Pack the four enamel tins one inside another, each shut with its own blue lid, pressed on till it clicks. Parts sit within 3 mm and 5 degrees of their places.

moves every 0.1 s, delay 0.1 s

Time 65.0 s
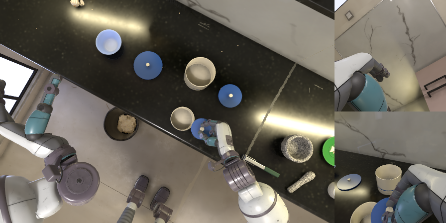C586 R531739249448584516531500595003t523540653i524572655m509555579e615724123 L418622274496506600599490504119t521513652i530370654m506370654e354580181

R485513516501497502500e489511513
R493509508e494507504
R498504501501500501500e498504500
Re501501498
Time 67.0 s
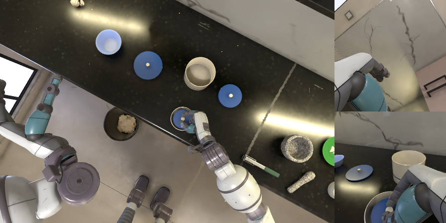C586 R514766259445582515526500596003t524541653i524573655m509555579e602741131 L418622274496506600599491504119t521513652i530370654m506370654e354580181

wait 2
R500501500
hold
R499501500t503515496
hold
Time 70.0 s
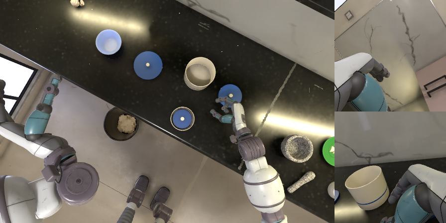C586 R555766275434568533543499590019t522530653i523586654m508554592e608737122 L418622274496506600599490504119t521513652i530370654m506370654e354580181

R553516518503508507500
R550515517504508507500
R540516514503506505500e497502505
R529514511502504503500
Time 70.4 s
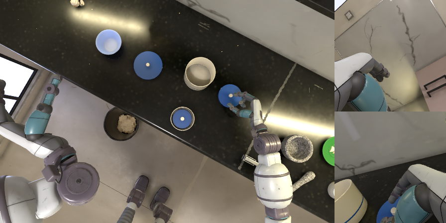C586 R578774283431558543553500585019t522530653i523586654m508554593e607738122 L418622274496506600599490504119t521513652i530370654m506370654e354580181

R515508507
hold
R500500500
hold
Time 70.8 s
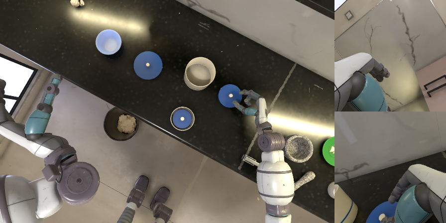C586 R582776285431557545554500584019t522530653i523586654m508554593e606739124 L418622274496506600599490504119t521513652i530370654m506370654e354580181

R498501500t500502500
R491506505t500506500i500497501
R483511509
R483514509t500505500i500496500
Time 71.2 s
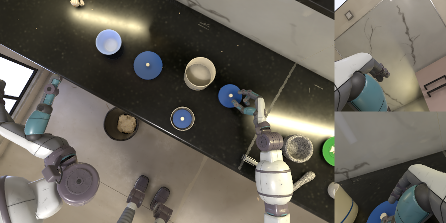C586 R580777286431557545554500584015t522534653i523585655m508554593e606739124 L418622274496506600599491504119t521513652i530370654m506370654e354580181

R488513506t500504500i501493500
R495509502t500504500i501493500
Rt500504500i501494500
Rt499499500i500493500
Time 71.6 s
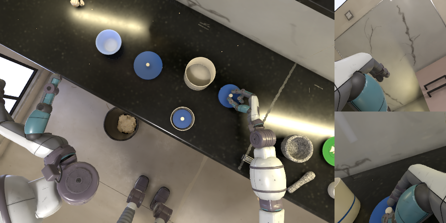C586 R576781288431557545554500584007t522538654i524578655m508555593e602742127 L418622274496506600599490504119t521513652i530370654m506370654e354580181

Ri500494500
Rt499502499i500497499
Rt500507498i501496498m500500498
Rt500510498i501495498m500499496
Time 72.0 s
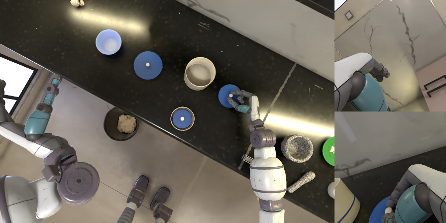C586 R576781288431557545554500584006t522538653i524574655m508555593e602742127 L418622274496506600599490504119t521513652i530370654m506370654e354580181

Ri501494498
Ri501493498m500500496
Rt500504499i501495499m500500496
R499498500i500496499m500500496
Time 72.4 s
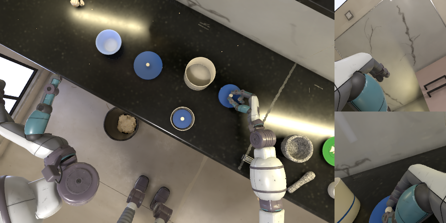C586 R576781288431557545554500584003t522540653i524574655m508554588e602742127 L418622274496506600599490504119t521513652i530370654m506370654e354580181

R493487497500498500500m500500496
R486475492500497500500t500504499
R478465486500495500500e512487490
R471464480500493500500e513487488
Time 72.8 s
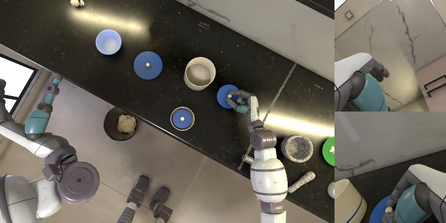C586 R572775286430557543552500585004t522540653i524574655m508554584e604741126 L418622274496506600599490504119t521513652i530370654m506370654e354580181

R465466478500493501500t501505499i501494498e511490488
R461473476500493501500t501506499m500501498e508494488
R458478475500492500500t501508498i501493498m500501497
R458480473500492500500t501509498i501493498
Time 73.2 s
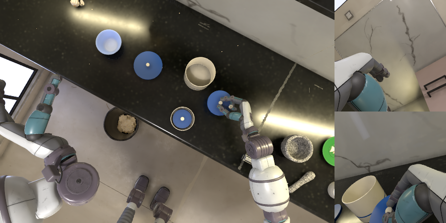C586 R557762276426557536544500590004t521540653i524574655m509555582e608737121 L418622274496506600599490504119t521513652i530370654m506370654e354580181

R456482473500492501500t501510497i501492497m500500497
R457483473500492501500
R457489473500492501500e502499494
R459495474500493500500t502508498
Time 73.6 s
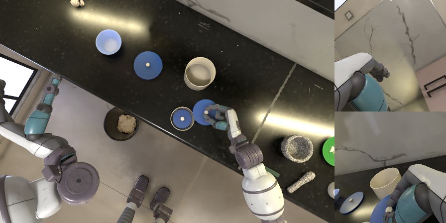C586 R538755264423557528534500594003t521541653i524574655m509555579e609737116 L418622274496506600599490504119t521513652i530370654m506370654e354580181

R466504479499494501500
R476509486500496501500
R488508493
R496504497500499500500
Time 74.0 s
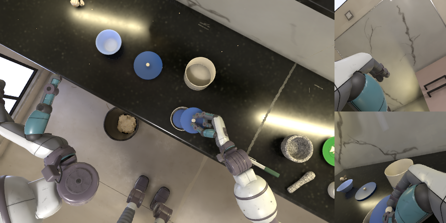C586 R526757256421556523528500596003t522541653i524574654m509555579e609739114 L418622274496506600599490504119t521513652i530370654m506370654e354580181

R500500500
hold
R499500501
R491501503498500501500
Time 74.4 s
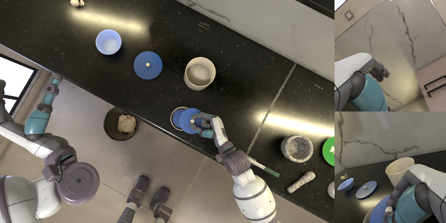C586 R525757256421557522527500596003t522541653i524574654m509555579e608739114 L418622274496506600599490504119t521513652i530370654m506370654e354580181

R482502506496500501500
R476502507497500501500
R477502506
R485503503
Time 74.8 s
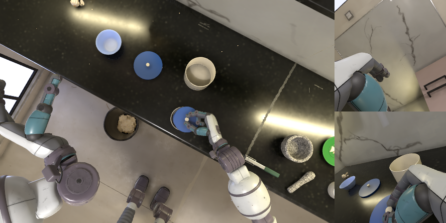C586 R518758258420556520527504596003t522541653i524574654m509555579e605742118 L418622274496506600599490504119t521513652i530370654m506370654e354580181

R493502501
R498503500
R499504500
R500506500
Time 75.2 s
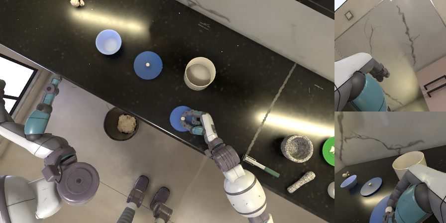C586 R515759259420556520527504596003t522541653i524574654m509555579e603745120 L418622274496506600599490504119t521513652i530370654m506370654e354580181

R500506500
R500504500
hold
hold
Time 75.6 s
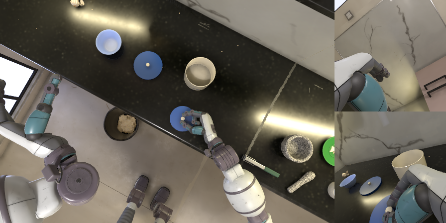C586 R515761259420556520527504596003t522541653i524574654m509555579e603745120 L418622274496506600599490504119t521513652i530370654m506370654e354580181

R500504500
R500508500e500500499
R500511500e500500498
R500513500
R500516500
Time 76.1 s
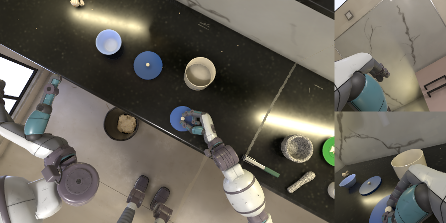C586 R515762259420556521527503596003t524541653i524574654m509555579e603745120 L418622274496506600599490504119t521513652i530370654m506370654e354579181

R499520500
R499520500
hold
hold
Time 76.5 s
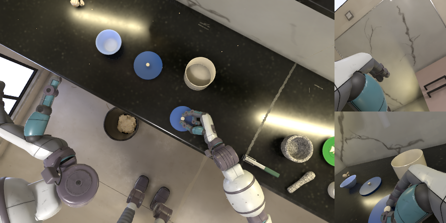C586 R515763259419555522527502596003t526540653i525573654m509555579e602745119 L418622273496506600599490504119t521513652i530370654m506370654e354579182

R498509499t497512497i501490498
R498501499497500497500t497518494i501484495
R497498500496500492500t498519494i502482494
R497498501495500487500i502481493
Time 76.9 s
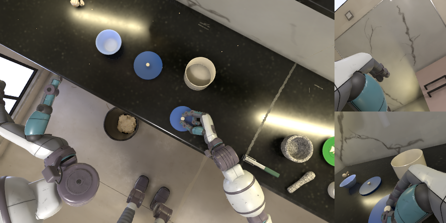C586 R515763259420556521527502596003t525541653i525574655m509555579e603745119 L418622274496506600599491504119t521513652i530370654m506370654e354580182

R497498500495500485500t500519494m500501500
R496499501495500484500
R496499501495500484500
R496499501496500484500
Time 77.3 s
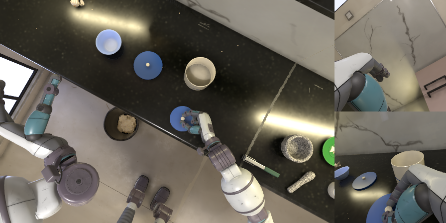C586 R515762259432571518528503596003t523541653i524574655m509556579e603742126 L418622274496506600599490504119t521513652i530370654m506370654e354579181

R496500501496500484500e500487524
R496500500496500485500
R497501500497499490500
hold
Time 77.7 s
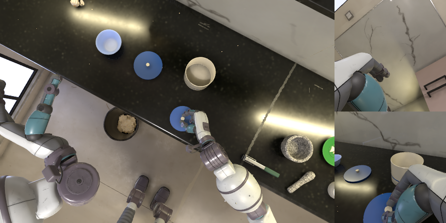C586 R514761259449585514529502596003t523542653i524574655m509556579e603737135 L418622274496506600599490504119t521513652i530370654m506370654e354580181

hold
hold
R502489505
R506476510500501500500
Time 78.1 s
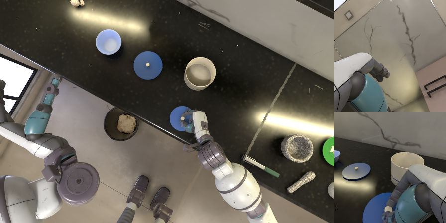C586 R514761259452587512528502596003t523542653i524574655m509556579e603737136 L418622274496506600599490504119t521513652i530370654m506370654e354580181

R509460515501502501500
R511454516501501502500t503519494e505478514
R513450517501501502500e506475516
R516451520501502502500t506518494e504476516
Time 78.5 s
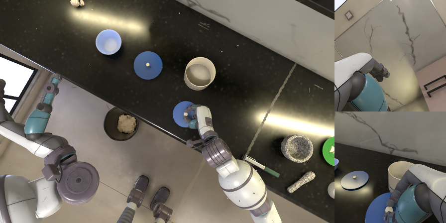C586 R517748264451586513530502595002t520542653i524574655m509556579e604731141 L418622274496506600599490504119t521513652i530370654m506370654e354580181

R518460526501502502500e501480517
R521466532502501502500e499482518
R525478537502501502500e497487517
R528486540502502503500e495490517
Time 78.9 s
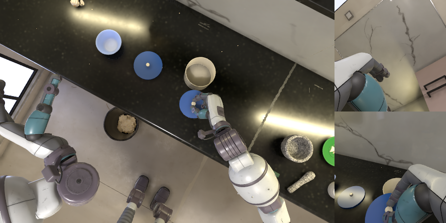C586 R525731275449585516532501595002t521542653i524574655m509556579e604722149 L418622274496506600599490504119t521513652i530370654m506370654e354579181

R529494542e492493517
R529499542501502502500e490495518
R527502541502502502500e489496518
R526504539502503502500e489496517
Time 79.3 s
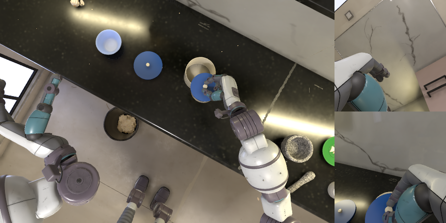C586 R537728293446582518533502594002t522542653i524574655m509556579e601718157 L418622274496506600599490504119t521513652i530370654m506370654e354579181

R522504532t505519494e490497515
R516503523e492498511
R508503511501501500500e496500505
Re499500500
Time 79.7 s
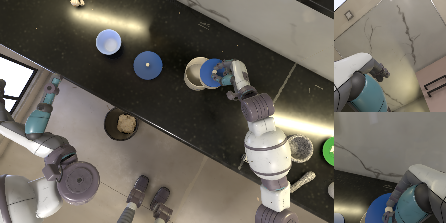C586 R546730307445581519535501594002t522542653i524574655m509556579e596717164 L418622274496506600599491504119t521513652i530370654m506370654e354580181

hold
hold
Rt506519494
R500499500
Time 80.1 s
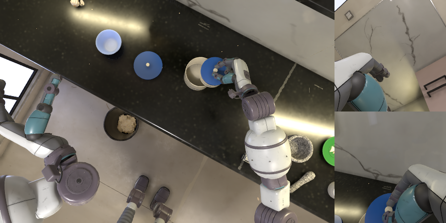C586 R546730308445581521536501593002t522542653i524574655m509556579e596717164 L418622274496506600599490504119t521513652i530370654m506370654e354579181

hold
hold
hold
hold
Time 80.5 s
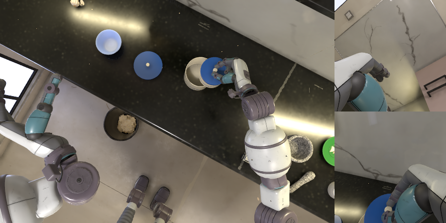C586 R546731308445581521536501593003t524542653i524574655m509556579e596717164 L418622274496506600599490504119t521513652i530370654m506370654e354579181

R489500504501500501500
R478503510
R473512511502500501500
R477521509502500502500
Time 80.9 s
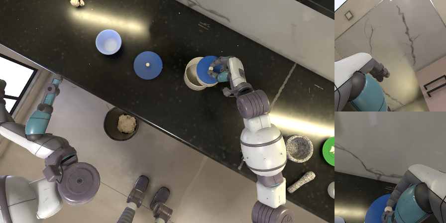C586 R540732311444580521536500593003t524542653i524574655m509556579e594718166 L418622274496506600599491504119t521513652i530370654m506370654e354579181

R487532505e492517499
R498535501e495516495
R502538499e496517493
R501536499e495516493
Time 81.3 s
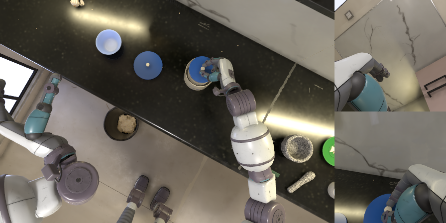C586 R536748313443579522536499593003t524542653i524574655m509556579e589726166 L418622274496506600599490504119t521513652i530370654m506370654e354580181

R500533499e495514494
R499525499501500500500e496511495
R499517499
R500510499
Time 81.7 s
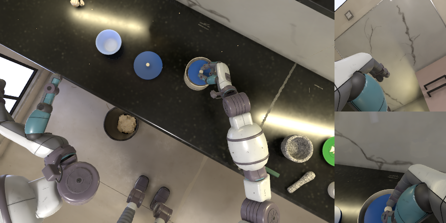C586 R536759312443579523535499594003t524542653i524574655m509556579e587730164 L418622274496506600599490504119t521513652i530370654m506370654e354579181

R501502500
hold
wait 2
R499499500
R498499500
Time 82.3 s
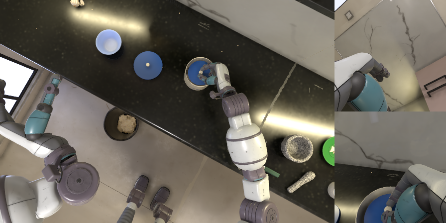C586 R536761313443579523535498593003t525542653i524574655m509556579e587732164 L418622274496506600599490504119t521513652i530370654m506370654e354579181

hold
hold
hold
R499499500
R499499501
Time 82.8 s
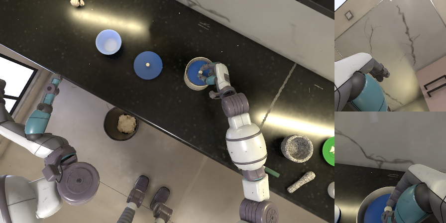C586 R535761313443579523536499593003t525542653i524574655m509556579e586732164 L418622274496506600599490504119t521513652i530370654m506370654e354579181

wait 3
R499500500t501510497i501491497
R499499500t500501500i500499500
R499498500t500499500i500501500
R500497500
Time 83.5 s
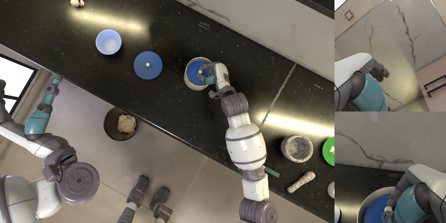C586 R535760313443579523536498593004t524541653i524575655m509556579e586732165 L418622274496506600599490504119t521513652i530370654m506370654e354579181

R500495500t501499500i500500499
R500492500i500501500
R500487499t500495500i499505500m500500501
R498483500500501500500t499492500i499509500m500501504
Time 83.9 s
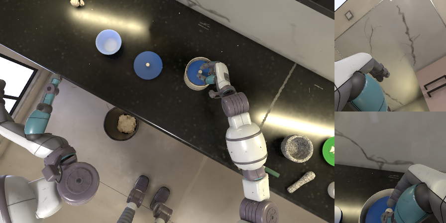C586 R535758313443579523535499593006t525539653i524576655m509556579e586731165 L418622274496506600599490504119t521513652i530370654m506370654e354579181

R488484501501503501500t498492500i499508500m500498508
R473488503502506503500t497495500m500496507
R459496504503510504500m500499507e483515505
R451502505504513505500i500501500m500500506
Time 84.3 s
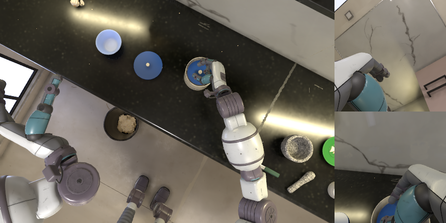C586 R528752314442577528542498591017t522531653i523585655m509553587e585731166 L418622274496506600599491504119t521513652i530370654m506370654e354579181

R447507504504514506500m500502504
R446509504504514506500m500500503
R447511505504514506500m500500502e454534506
R447515505505514506500e450533505
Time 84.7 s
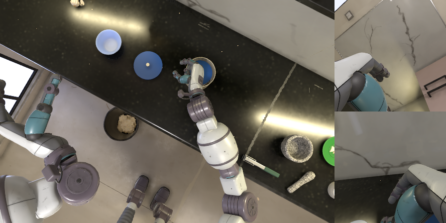C586 R503755317443569545561497579019t521531653i523586655m509554592e567746169 L418622274496506600599490504119t521513652i530370654m506370654e354579181

R450521504505514506500e446534501
R452527504505514506500e442534498
R457534503504514505500e444530496
R462537503504513505500e458518499
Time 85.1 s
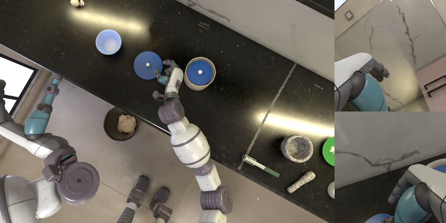C586 R486763319447561559574498568019t521531653i523586655m509554593e550757169 L418622274496506600599490504119t521513652i530370654m506370654e354579181

R472533502503510504500e477505503
R481526501502507502500e489499505
R490514501e495498504
Re499499502
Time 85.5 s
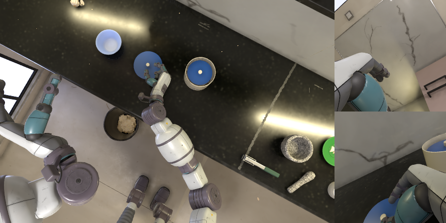C586 R475775320453556568582500557019t521531653i523586655m509554593e538761170 L418622274496506600599490504119t521513652i530370654m506370654e354579181

R501501500
hold
hold
hold
R495505509t500504500i500497500e499491510
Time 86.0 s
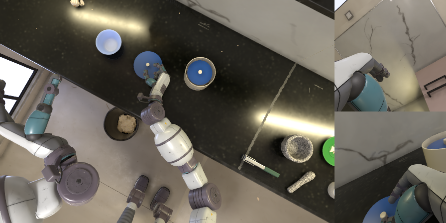C586 R475775320453556568582500557019t521531653i523586655m509554593e538761171 L418622274496506600599490504119t521513652i530370654m506370654e354580181

R490511517t500506500i500495500e497483518
R490513516e499481519
R494513510t500505500i501495500e502485514
R498508504t500505500i501495500e503491508
